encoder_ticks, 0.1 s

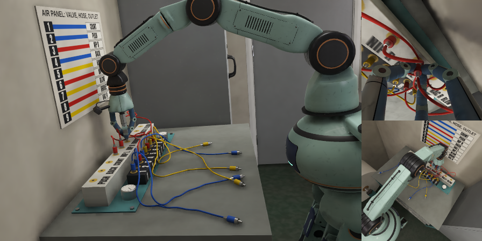R joints 3 55 60 -7 60 69, 659 -64 943, 2 -10 -99, 36 -93 10, 6, tips 0 -20 146, 5 3 145, -6 4 145. Torso joints 322. Base. Camera 253 1001 1271, 18 -95 -26, -98 -16 -11
2085,2678,2732,1974,2727,2829,6,0,-20,146,5,3,145,-6,4,145,322,0,0,2048

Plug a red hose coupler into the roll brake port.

2086,2682,2732,1974,2722,2829,2,0,-7,140,-9,-5,134,8,-4,135,322,0,0,2048
